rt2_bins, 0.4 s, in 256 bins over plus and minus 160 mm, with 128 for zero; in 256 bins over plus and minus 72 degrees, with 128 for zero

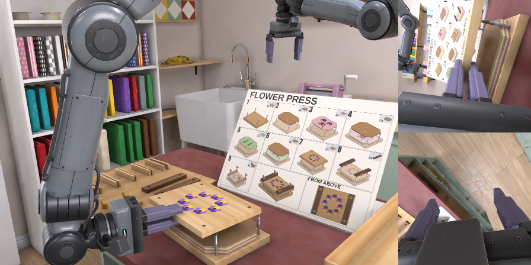R 662 -126 1200, 16 -3 -99, -2 -100 3, 94. L 137 381 945, 18 -98 -2, 0 2 -100, 11. Base. Camera -509 491 1286, 94 -24 -26, -26 -96 -4

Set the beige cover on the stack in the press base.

0 128 128 128 128 128 128 0 131 121 127 128 128 128 255 128 128 128
